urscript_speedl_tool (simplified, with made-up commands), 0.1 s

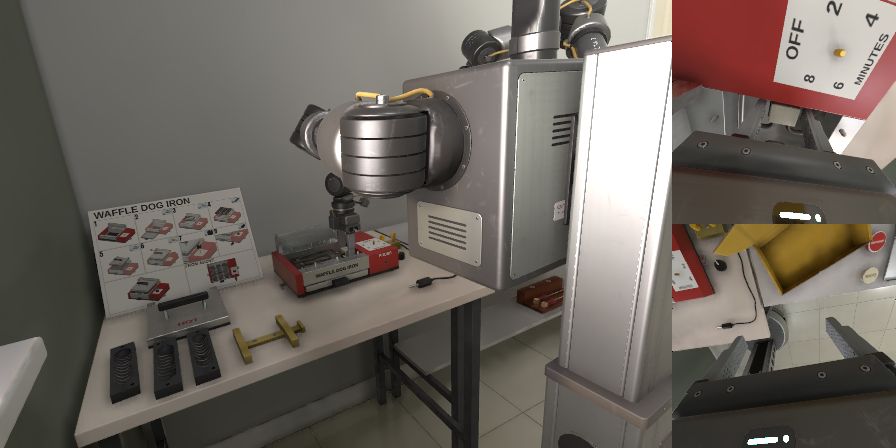R 385 140 1096, 0 100 0, 87 0 50, 110. L -2 389 1064, -1 100 -1, 44 0 -90, 48. Base. Camera 452, -2 27 96, 100 9 0

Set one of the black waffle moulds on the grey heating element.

right: speedl(in_tool([0.000, 0.000, 0.000, 0.00, 0.00, 0.00]), a=5)
right: rq_move(0)
left: speedl(in_tool([0.000, 0.008, -0.042, 0.00, 0.00, 0.00]), a=5)
left: rq_move(143)
set_base([0.000, 0.000, 0.00])
